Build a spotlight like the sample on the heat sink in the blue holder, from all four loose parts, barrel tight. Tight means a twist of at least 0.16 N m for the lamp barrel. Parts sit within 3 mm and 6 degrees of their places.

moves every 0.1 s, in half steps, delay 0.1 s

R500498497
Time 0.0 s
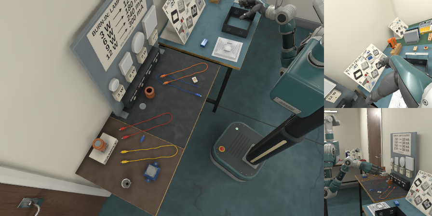C566 R590712481409540511513501599096t515488623i521606624m504606625r487607622l472604602e659759409

Rm500498500
Ri498500500m500481499r500489501l500498501
Ri496500500m500456485r500458494l502476507
Ri495500500m502445462r502437467l506446496
Rm502459456r503449447l507439468
Ri498500500m502482469r502476456l505461455
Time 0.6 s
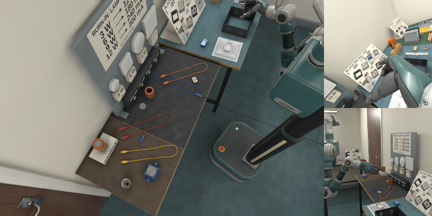C566 R590712481409540511513501599076t515488623i517605624m505553599r488550603l476563606e659759410

Rl501489465
Rm500499494r500500496l500501484
Rm500500495r500500498l500501494
R500504497r500501496l501500497
R500518497e501518499
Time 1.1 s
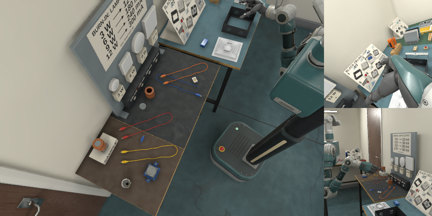C566 R590712481409540511513501599072t515488623i516605624m506544575r490539569l478539561e659759410

R499534496r500500498e501536501
R500546497r500500499e503544497
R500548497e503544492
R500548497e503542492
R499542496e501542499
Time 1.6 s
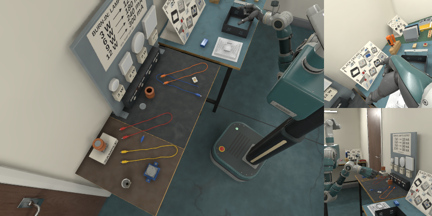C566 R590723481409540511513501599072t515488623i516605624m506544574r490540566l479539560e659768408

R500538497e500542503
R500534497e500540508
R500524497e500534514
Re500518511
hold
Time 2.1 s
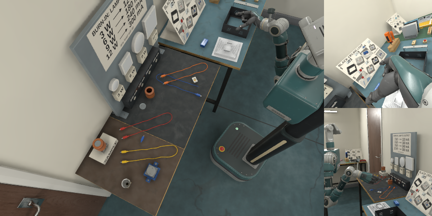C566 R590732481409540511513501599072t515488623i516605624m506544574r490540566l479539560e659779409

hold
hold
hold
hold
R493500496500496500500
R475502491501490499500
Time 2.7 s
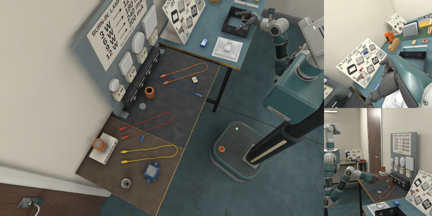C566 R590732481409540511513501599072t515488623i516605624m506544574r490540566l479539560e659779409

R454504486501480499500e485498517
R433506478500470497500e477496525
R415506468502462496500e471494533
R399506458506452494500e466490540
R388506446507444493500e462486547
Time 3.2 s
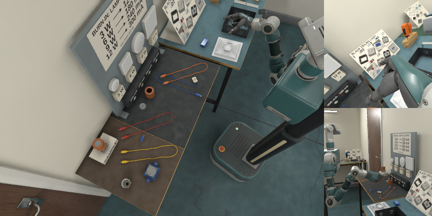C566 R573733475410543488487500599072t515488623i515606624m506544574r490540566l479539560e654778415

R384506433509438495500e459482553
R382506419510432493500e456476558
R386506409513428493500e452470562
R396508402516426493500e450464564
R409514399519426493500e450458564
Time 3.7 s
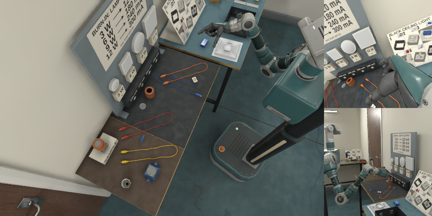C566 R542736453436552443431494572072t515488623i515606624m506544574r490540566l479539560e642773429

R423520402519426493500e452452562
R439524412517430495500e453446561
R454528425516434493500e456440561
R466532441513440493500e459436558
R476534460511446495500e463434554
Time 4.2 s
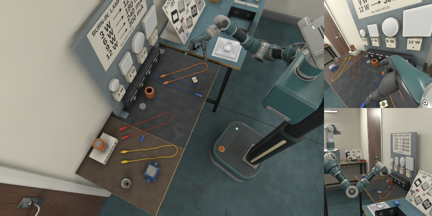C566 R527743429485565426401493514072t515488623i515606624m506544574r490540566l479539560e628759446

R485534478511454495500e469432549
R492530497509462495500e473432545
R497526511507470496500e476434539
R499522525506476497500e482438533
R502518534506482497500e485442528
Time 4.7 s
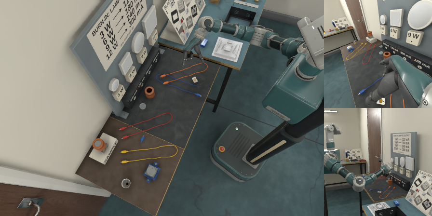C566 R525753427516571432403498476072t515488623i515606624m506544574r490540566l479539560e620741459

R502512540504488499500e489448524
R502508540503492500500e491454520
R502504537504496502500e491460517
R502500531504498502500e495468513
R502500523e496478507
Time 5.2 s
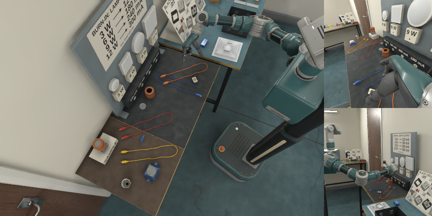C566 R525756438522573436406500467072t515488623i515606624m506544574r490540566l479539560e618728465

R503500511e494488503
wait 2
R500500497
hold
R502500493t500504501i500497501
R505504482t500509501i500491501
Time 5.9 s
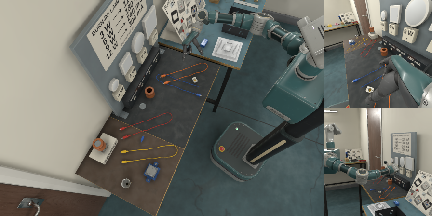C566 R526756442522574436406500467072t515488623i515606624m506544574r490540566l479539560e618725466

R508514471t500511501i500489501
R511530456503498500500t500513500i500488500
R513550449t500512500i500487500
R511574454500500500500t500513500i500487500
R511588462t500514500i500487500e510540485
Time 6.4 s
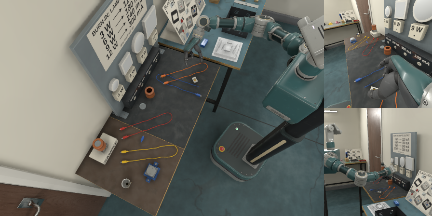C566 R528762433523575437406500466047t515504624i516589625m506544574r490540566l479539560e621729465

R506592472t500506500i500495500l500500499e502538482
R503586483t500499500e495536480
R503576489t500501500i500496500
R502560493t500503500
R502542496
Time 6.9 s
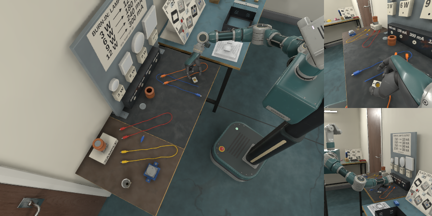C566 R530786427523574437406500466033t515513624i516578625m506544574r490540566l479539559e622739460

R500524497
R500510497t501514498i501486498m500500498r500501498l500500499
Rt500502500i499500500m501500500r500501500l500500501
Rm500500501l500500501
Rt499495501r500500501
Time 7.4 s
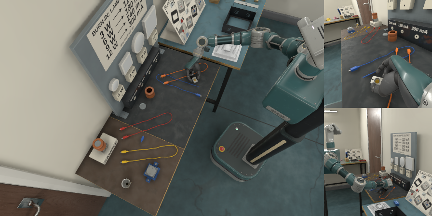C566 R530792427523574437406500466017t516524624i516567624m506544573r490540565l478539559e621742458

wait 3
R500498497
hold
hold
Rt500503500i500499500
R501500499t500504500i500498500
R500504500t501508499i501494499m500500498r500500499l501500498
R501506501t500501500i500498500m500500499r500499500l501500500
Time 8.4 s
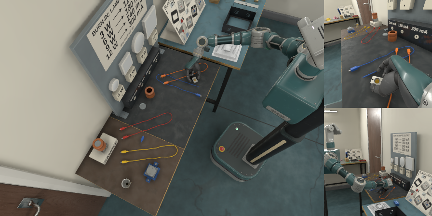C566 R530792427522574437406500466022t515522625i515573625m506544574r490540566l478539560e621742458

R501504501m500500501r500500501
R501506501m500500501r500500501
R500508497
R502510496
R502510496
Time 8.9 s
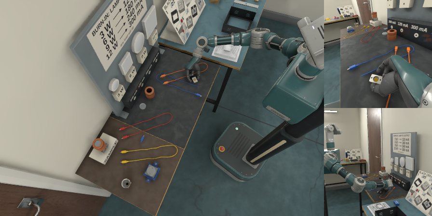C566 R530794427522574437406500466021t515522625i515572625m506543574r490540566l479539560e621743458

R500512497
R502498496
Rt498500500
hold
hold
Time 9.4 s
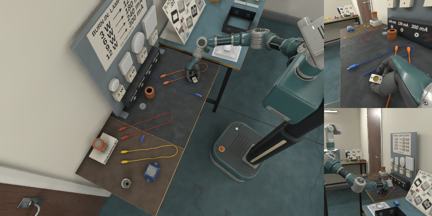C566 R530794427523574437406500466021t515522625i515572625m506543574r490540566l479539560e620743458

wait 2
R500502497t500506500i500496500
hold
R500502497i500496500
Rt499506500i500495500
hold
Rt499505500i500495500
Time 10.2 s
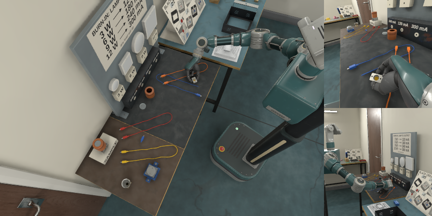C566 R530795428523574437406500466014t517527625i515568625m506543574r490540566l479539560e620743457

Rt499502499i500499500
R500498497t499506498i501494499r500500499l500500499
Rt499511497i501490497m500500497r500500497l500500498
Rt500512497i501488497l501500497
Rt500507498i500493498m500500497r500500497
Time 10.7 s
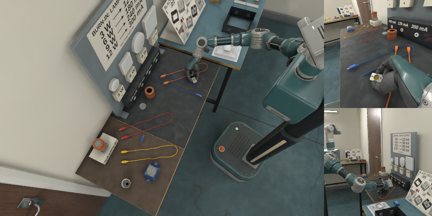C566 R530795427523574437406500466009t516530624i516565625m506544573r490540565l479539558e620743458

Rt500506499i500495499m500500497r500500497l501500497
R500496497m500500497r500500497
R501486499m500500497r500500497l500500498
R503472497500502500500t501506498m500500497r500501498l500501499
R510462499501516499500
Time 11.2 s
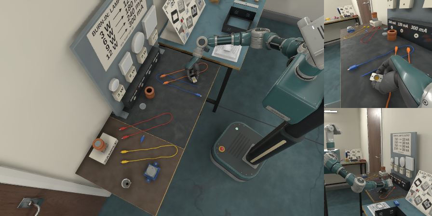C566 R530793428522574437406500466010t515530625i515566626m506544568r490540560l479539555e621743458

R517460500501534499500
R527464502500546500500i501494498r500501499l500501499
R531470501500550500500
R531476501500552500500e587472525
R534480501500552500500
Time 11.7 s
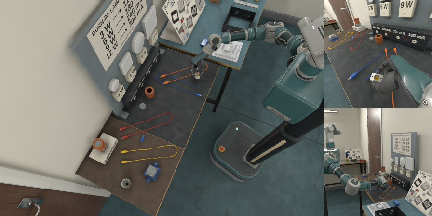C566 R535783428499575433400500502010t516530624i515566625m506544566r490541559l479541553e639740465

R537480501501550499500
R538482497500550500500
R537484495500550500500i501493499e570520481
R538486497500552500500t500507498i501492498m500501499r499501499e567546464
R538488500500554500500t501509498i502491498m500501498r499501498l500501499e561548459
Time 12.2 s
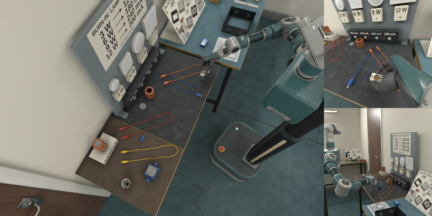C566 R544778428469575441412500547010t516530624i515566625m506544566r490541559l479541553e660735466

R537488501500552500500t501510497i502490497m500501498l500501498
R534490501501538499500t501511497i501489497m500500498r500501498
R527492502501524499500t501513497i501487497m500500498
R516496502500512500500
Rt501508498i502491498l500500499
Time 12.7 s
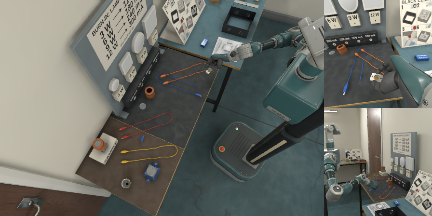C566 R552775430450574455433500574010t516530624i515565625m506545563r490543556l478542551e672744458

Rt501505499i501494498
Rm500500502r500500501l501499501
hold
Ri501495499m500500502r500499502l501499502
R500500497 B500502501
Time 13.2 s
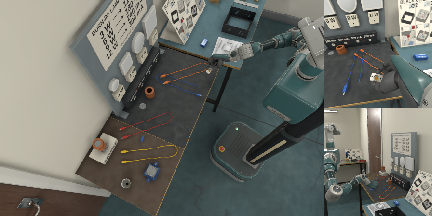C566 R553775430450574455433500575010t516529625i515565625m506545564r490543557l479541552e673744458

B500508504
B500517509
B500527515
B499536520
B499544524
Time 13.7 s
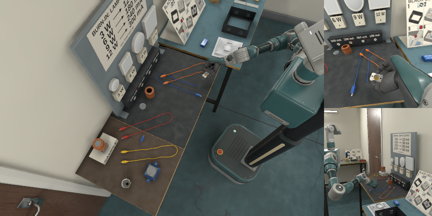C566 R545775421452574453431500572010t516530625i515566625m506545565r490542558l479541553e665744454

B499551527
B498557531
B498562534
B498565536
B498567536
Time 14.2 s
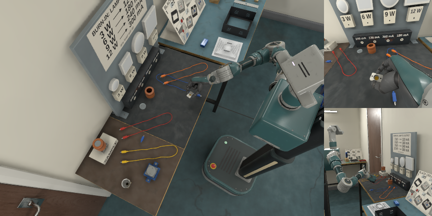C566 R518775386457574448423500564010t517530625i515566625m506545565r490542558l479541553e636744434

B497569537
B497569537
B498567537
B498563535
B498559532
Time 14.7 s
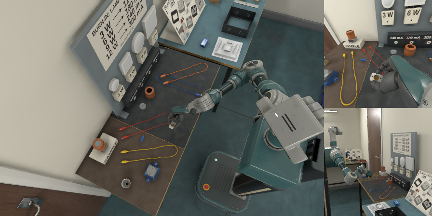C566 R492775340465574443415500552010t517530625i515566625m506545565r490542558l479541553e603744404

B499554529
B499547526
B499540522
B499531517
B500522512
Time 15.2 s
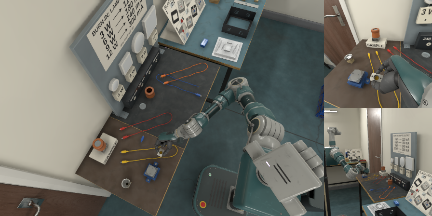C566 R478775306471574440410500544010t517530625i515566625m506545565r490542558l479541553e580744379

B500513508
hold
hold
hold
hold
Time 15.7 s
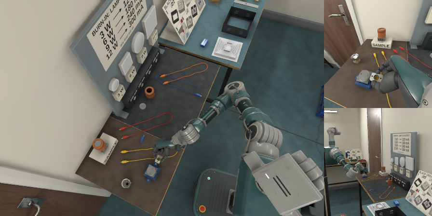C566 R476775300472574439409500542010t517530625i515566625m506545565r490542558l479541553e575744373

hold
hold
hold
hold
R495500489
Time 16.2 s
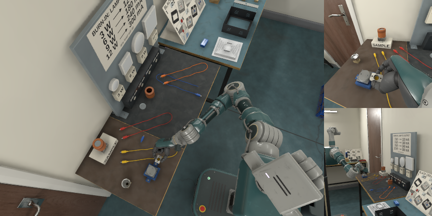C566 R476775300472574439409500542010t517530625i515566625m506545565r490542558l479541553e575744373

R486502477
R473504462501500501500
R466508455503500500500
R466510452503500500500
R471512458
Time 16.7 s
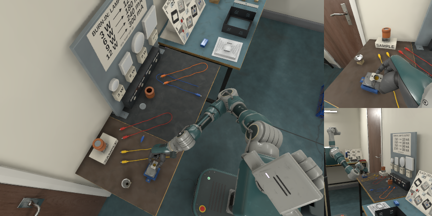C566 R469777292472575440409500542010t517530625i515566625m506545565r490542558l479541553e568750367

R481514471501500501500
R492514486
R499510493
hold
hold
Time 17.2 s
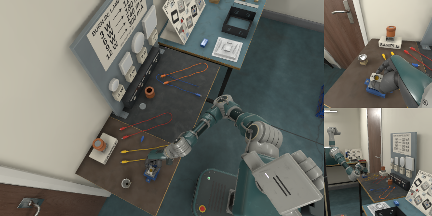C566 R465780286472575440409499542010t517530625i515566625m506545565r490542558l479541553e562756361

hold
R501500499
R500502500
R500504500
R500506500
R501508499
R501510499
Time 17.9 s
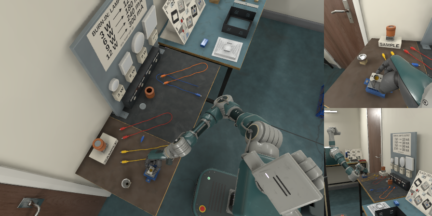C566 R465781287472575440409499542010t517530625i515566625m506545565r490542558l479541553e563756361

R503510497
R503510497
R500508497
R501500499i500493498m500500501
Rt500506498
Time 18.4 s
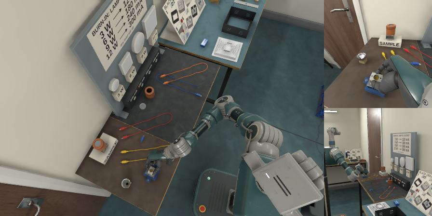C566 R465783287471575440409499542010t517530625i516566625m506545565r490542558l479541553e564757361

Ri501492498r500500499
Rm500500499
Rl500501499
hold
Rt500506499i500494499
R500498497t500503500i500497500
R500496497t500499500i500501500l500499501
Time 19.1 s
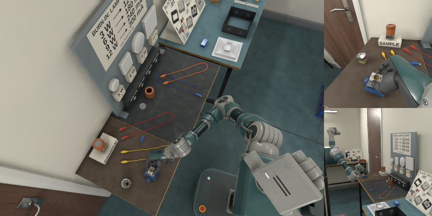C566 R465783287472575440409499542010t517530624i515565625m507544564r490542558l478541552e564757361

hold
Rt500498500i500502500
Rt500498500i500502500
Rt500496500i500504500
Rt499494500i500504500m500499505r500499504l500500502
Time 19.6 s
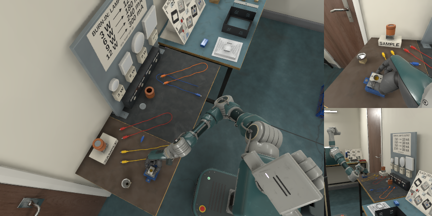C566 R465783287472575440409499542014t517527624i515568625m507544564r490542558l478540553e563757361

Rm500500506l500500503
Ri500502500m500500506l500500503
Rt499498500m500500505r500500502l500500503
R503492497t499495500i500504500r500500502
R503478497t500490500i500510500m500500503r500500502
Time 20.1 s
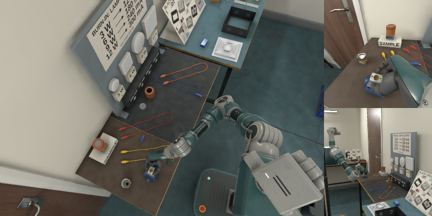C566 R465782287472575440409499542022t516521624i515572625m507544571r490541562l478540556e563757361

R492468494500496500500t500489500i500511500r500500502l501500501
R471464486500492500500r500500502
R447468476497486500500r500500502
R425480464496480501500t500498500l500499501
R411494458494474500500
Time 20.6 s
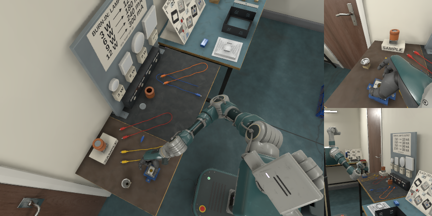C566 R459775284475574438407499536039t515510624i515584625m507544574r490541565l479540558e555754360

R406502456494472500500e410470478
R416510464494476503500l501500501e421470475
R433518470496484501500
R453522476497490500500
R471522484
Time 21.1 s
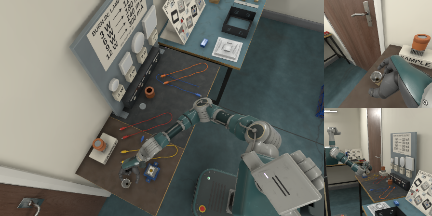C566 R439776275489571431401500516040t515509624i515584625m507544574r490541566l479539559e534748353

R487518493
R497508497r500499500
hold
hold
R500514497
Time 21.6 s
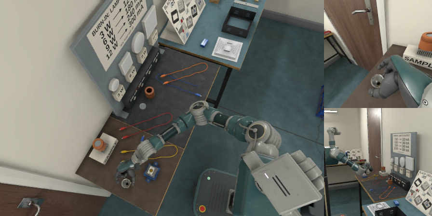C566 R433780272491571430401500513040t515509624i515584625m507544574r490540566l479539560e530748350

R499528499t500502500i500497500
R499532499t500504500i500495500
R501526499t500504500
R503514497t500504500i500495500
R501504499t500504500i500495500
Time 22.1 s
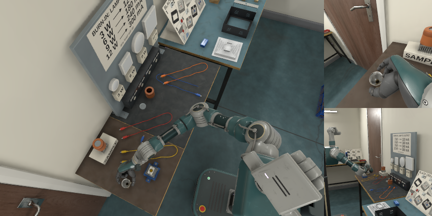C566 R432786272491571430401500513035t515512624i515580625m507544574r490540566l479539560e531750349

Ri500495500
Rt500504500i500495500
Rt500504500i500495500
Rt500504500i500499500
Ri500496499
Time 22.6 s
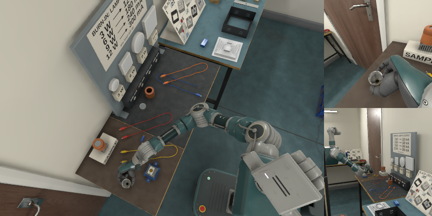C566 R432787272491571430401500514028t515516625i515574626m507544574r490540566l479539560e531751348

Rt500507499i500492498m500500498r500501498l500500498
R501498499t500511498i501487497m500500497r500500497
R501484499i501489498m500500497r500500497l500500497
R504468499t501512498i502488498m500500497r500500497
R517450503500506500500m500500497r500500497l501500498
